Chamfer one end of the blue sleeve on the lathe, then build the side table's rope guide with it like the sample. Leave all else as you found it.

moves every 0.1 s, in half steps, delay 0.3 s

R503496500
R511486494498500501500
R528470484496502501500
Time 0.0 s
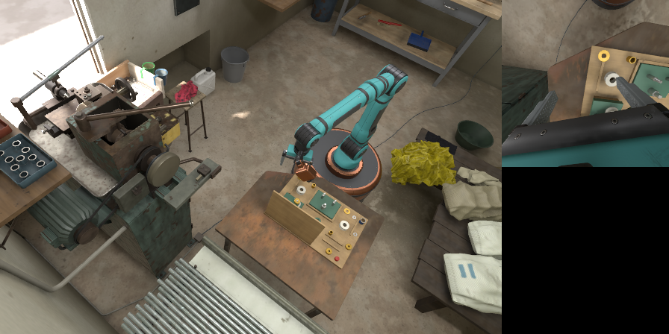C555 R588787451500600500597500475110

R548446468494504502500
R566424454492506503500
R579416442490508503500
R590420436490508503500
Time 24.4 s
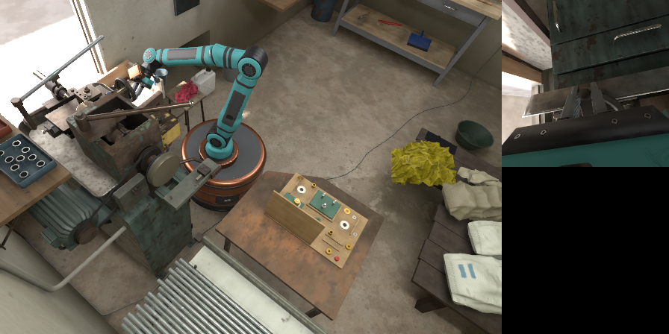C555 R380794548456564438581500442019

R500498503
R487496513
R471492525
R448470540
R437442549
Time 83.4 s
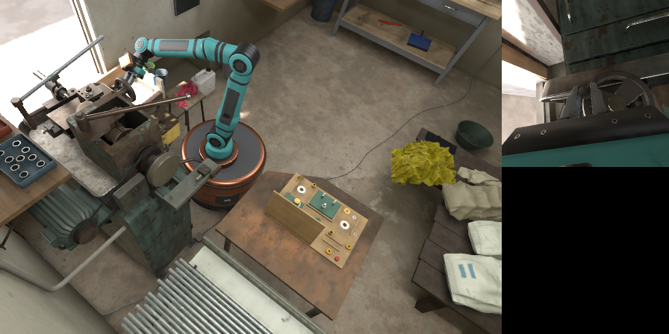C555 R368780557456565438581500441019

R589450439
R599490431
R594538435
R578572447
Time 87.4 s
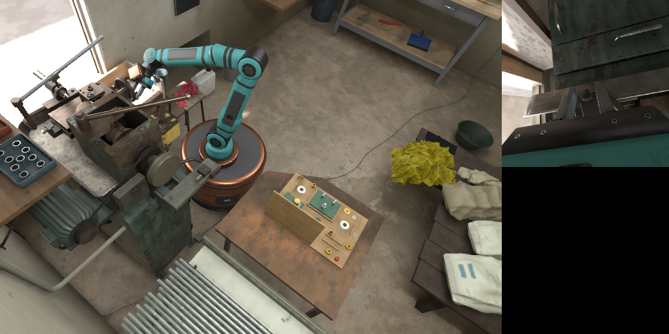C555 R380794549455565438581500441034

R527400545506498498500
R518380539509496495500
R508370530512494493500
R500366523514492492500
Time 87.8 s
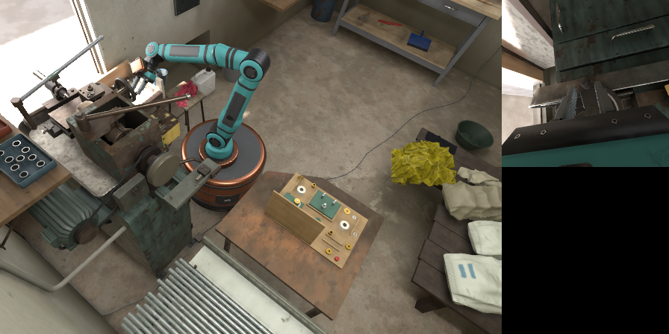C555 R384783555456566439581500442034

R493366518514492492500
R482370506515494493500
R470376490517494492500
R450386471515492491500
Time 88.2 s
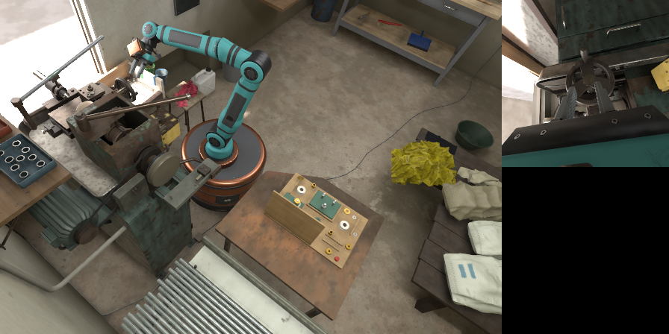C555 R384763559461571442583501445034

R433398456514492492500
R422410444512492493500
R418416437512494493500
R415424429512494493500
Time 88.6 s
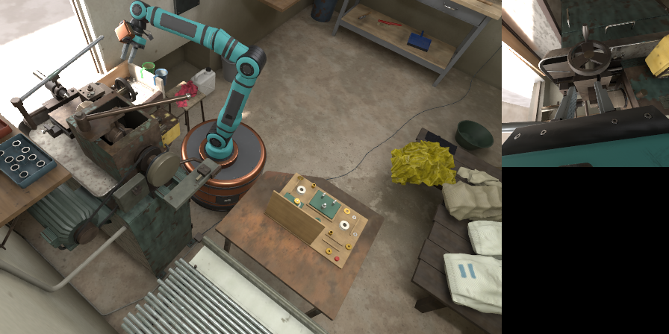C555 R376739556468580449586502449034

R411434424514492492500
R409450418515492493500
R408464414515492493500
R409478408512492493500
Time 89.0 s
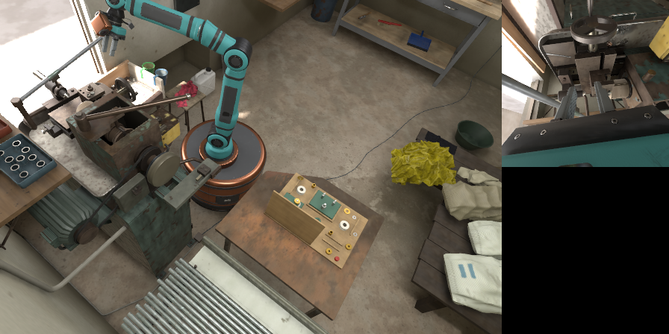C555 R363727545474585454588502452034

R410488406512492493500
R408498404512494493500
R410502406512494493500
R410504406512494493500
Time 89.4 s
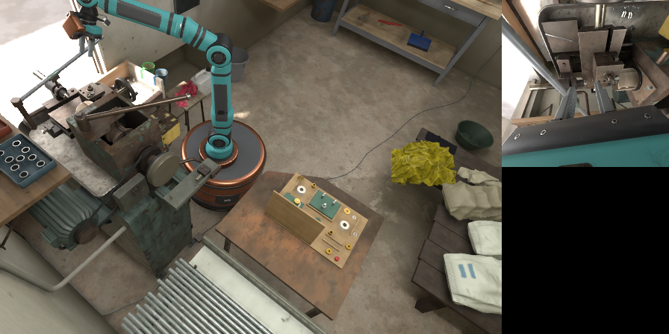C555 R346721530480590462590501457034

R410506406514492495500
R412508406514494495500
R419514411512494493500
R441530430
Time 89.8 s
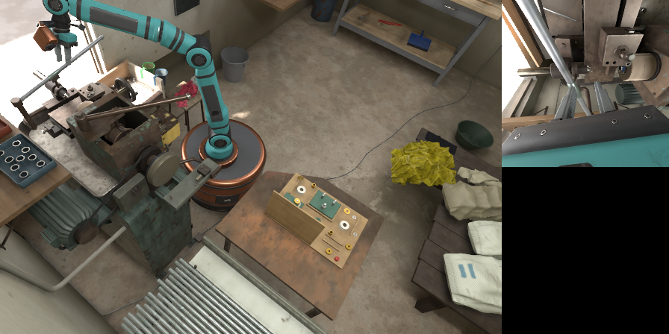C555 R327722511487595470592501461034

R463548452503496498500
R486556473
R495552484
R497536490
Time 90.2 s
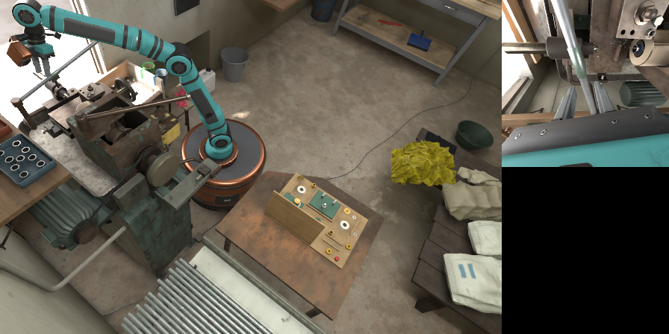C555 R314727498491597476593499463034

R499516496
hold
hold
hold
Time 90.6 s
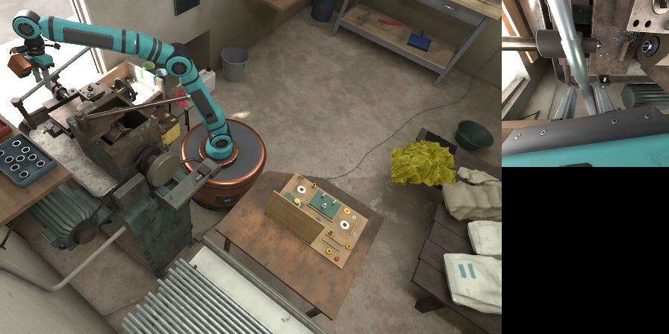C555 R313735495491597476593500464034

hold
hold
R506496501
hold
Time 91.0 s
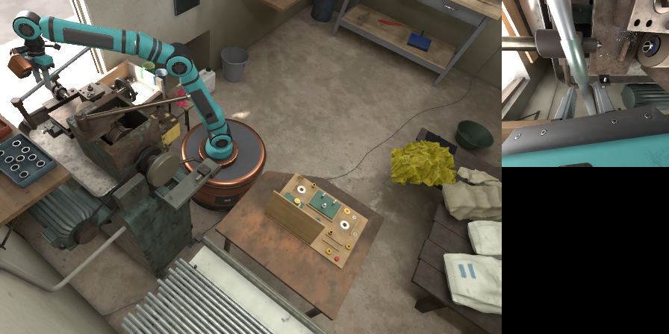C555 R313735495491597475593500464034

hold
hold
R510496497500508500492
R521496491500518500500
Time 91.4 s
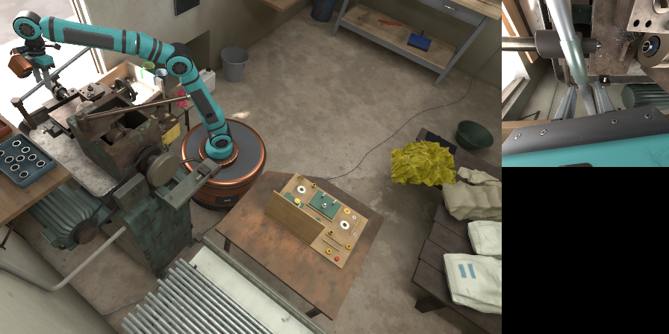C555 R313735495491596475593500464034

R533496484501528502500
R541496478501536502500
R549496472500540500500
R550494467500542500500
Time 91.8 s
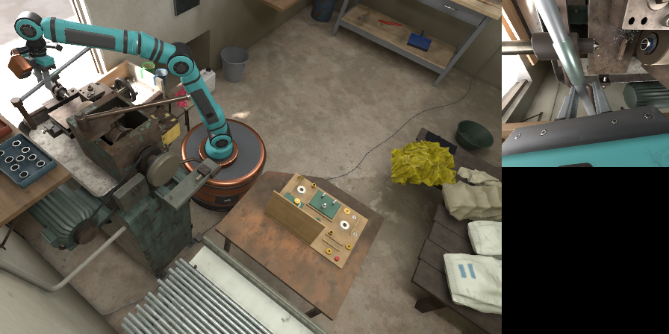C555 R315735494489597476591500458027

R548494463500542500500
R547494459500542500500
R542496460499540498500
R536496462499536498500
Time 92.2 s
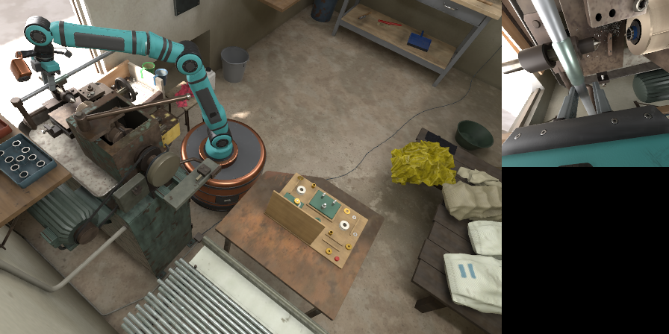C555 R323735490483597481576500435027

R528496468497526500500
R522496476498516501500
R517496482
R515496483
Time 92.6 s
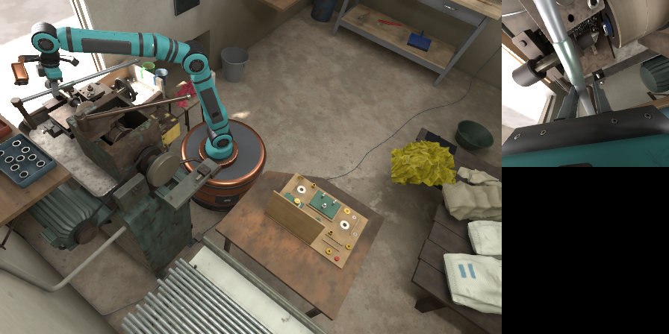C555 R328735484480597485561500421028

R513496485499500498500
R512496486
R513496485499500498507
R515494483
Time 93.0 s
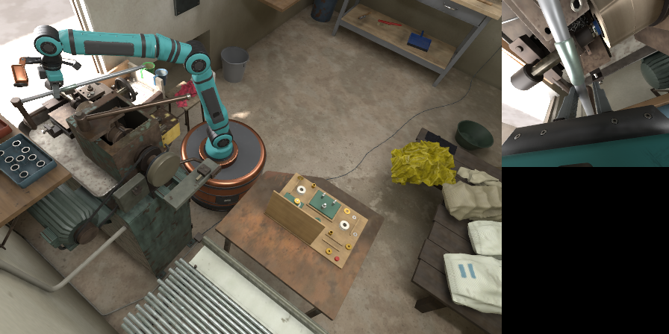C555 R329735482478597486557501418029

R517494482
hold
hold
hold
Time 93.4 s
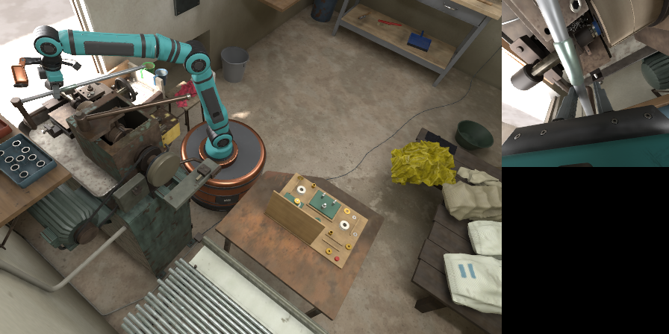C555 R329735482478597487557502418031

hold
hold
hold
hold
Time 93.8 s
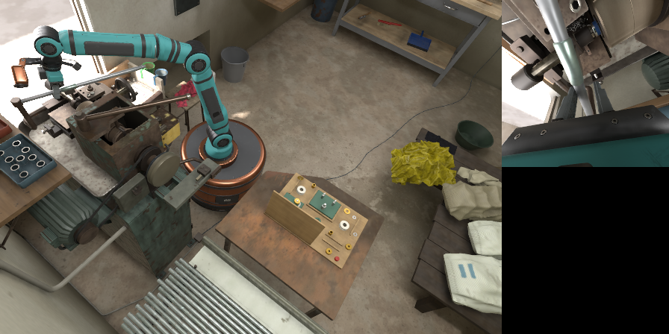C555 R329735482478597487557502418031

hold
hold
hold
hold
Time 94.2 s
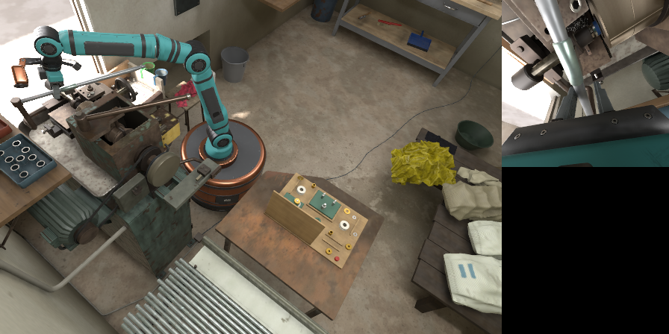C555 R329735482478597487557502418031

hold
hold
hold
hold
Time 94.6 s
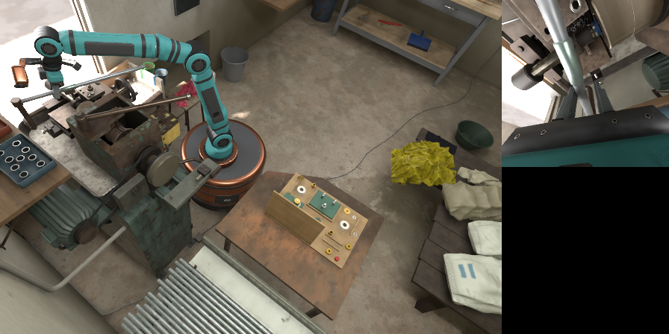C555 R329735482478597487557502418032

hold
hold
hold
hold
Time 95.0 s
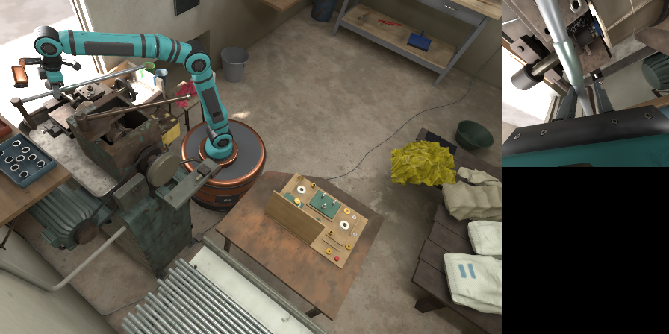C555 R329735482478597487557502418032

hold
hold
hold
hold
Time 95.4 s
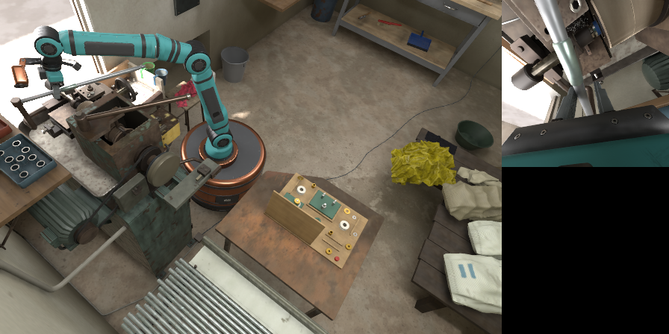C555 R329735482478597487557502418032

R515494483495500496490
R515494483496500498495
hold
hold
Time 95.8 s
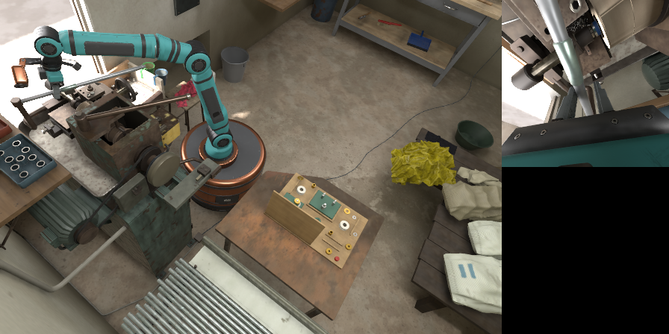C555 R329735482478597487557502418031

hold
hold
hold
R515494483495498496505
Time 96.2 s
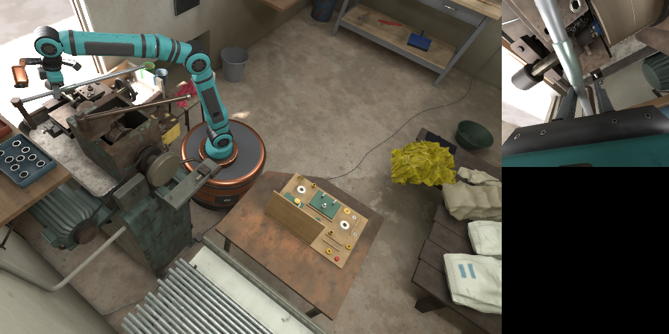C555 R329735482477597488557503418032

hold
hold
R515494483496500498490
hold
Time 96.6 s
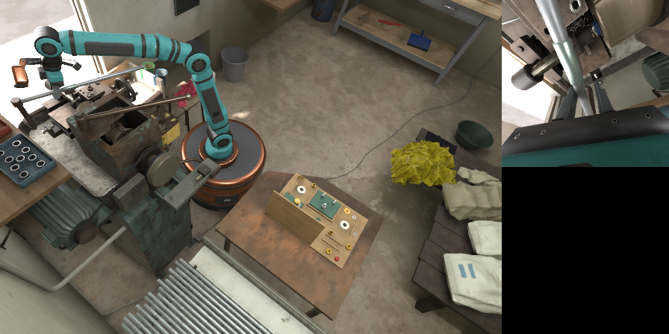C555 R329735482478597487557502418031

R515494481496500498497
hold
hold
hold
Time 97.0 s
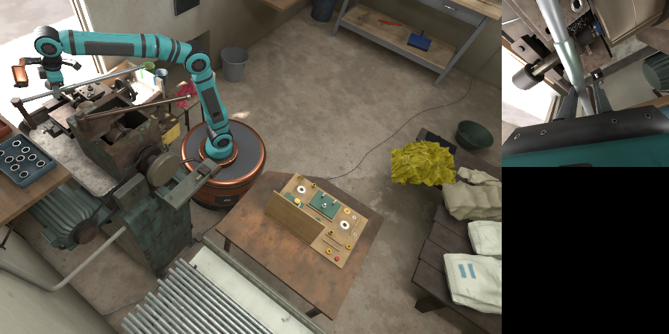C555 R329735482477597487557502418029

hold
hold
hold
R503494498495496496504
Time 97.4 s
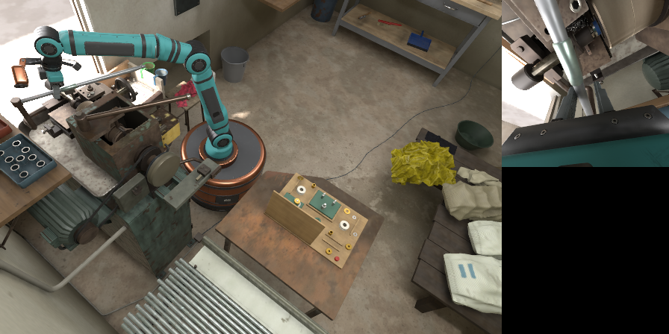C555 R329735482477597488557503418032

R493494513495490496500
R482494526496478498500
R471496535497468500500
R467496538498462501500
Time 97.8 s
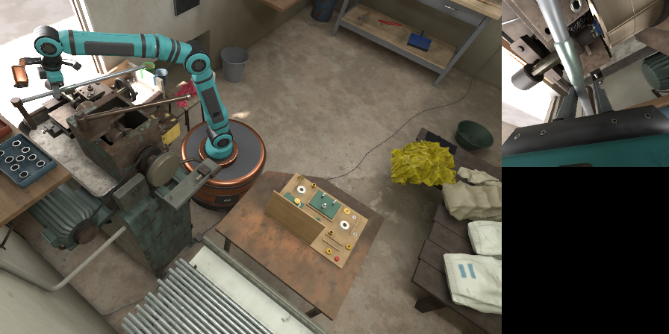C555 R329735482478597487557502418028

R464498535500458500510
R466498531500456500500
R465498527499456498500
R461498528499458498490
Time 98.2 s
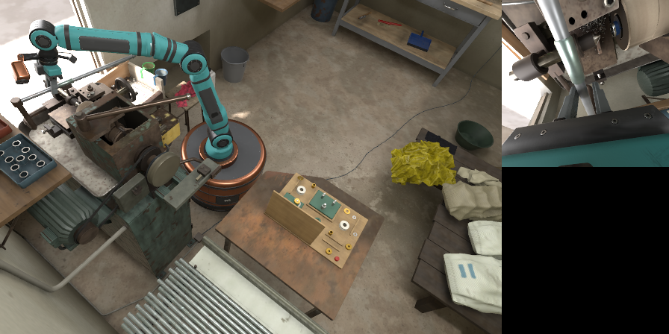C555 R323734488482597481574501433027

R463498524499460498500
R469498519500466500500
R477498516500474500500
R489496509
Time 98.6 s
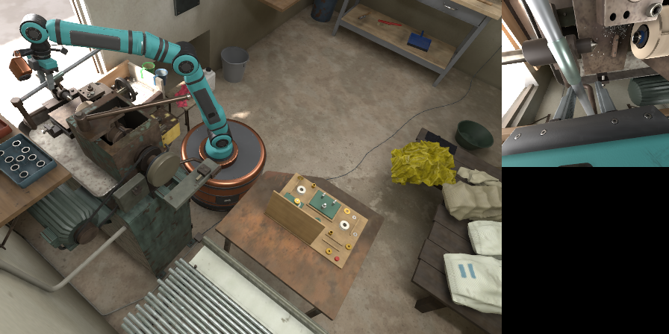C555 R316735493489597477589500454036

R496496505
hold
hold
hold
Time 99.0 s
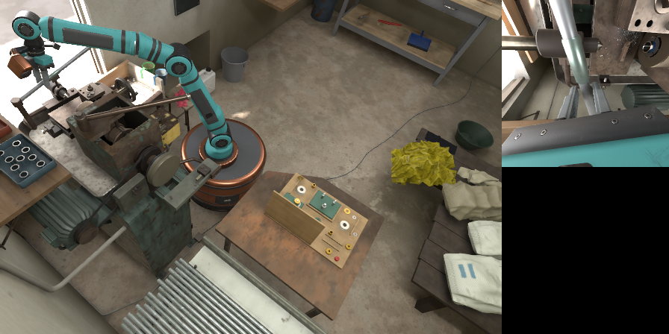C555 R313735495491597476594500465026

hold
hold
R505474506500500500518
R511452511
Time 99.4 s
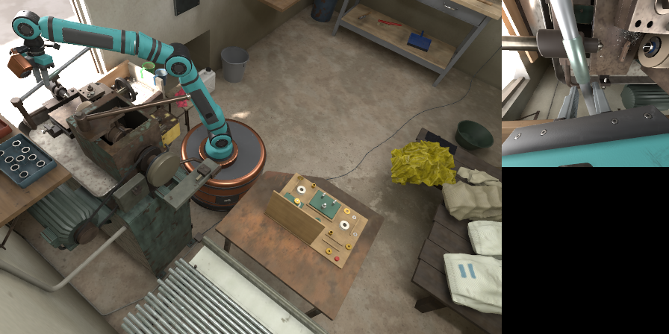C555 R313735495491597476594500465026

R533436523500504503500
R560440532498508504500
R593454539495514506500
R615474540492516506500
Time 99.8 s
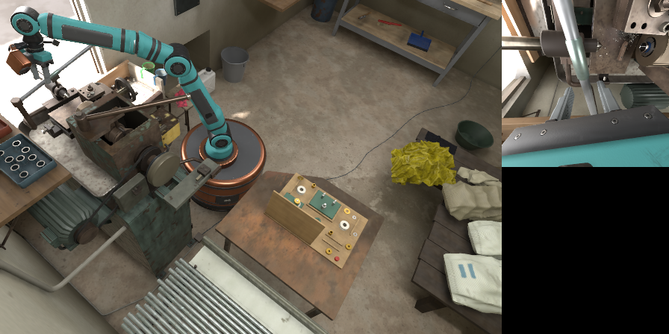C555 R314730497491597476594500465044

R625490540492518506500
R626494542493520508500
R626494542495520506500
R627494544495520506500
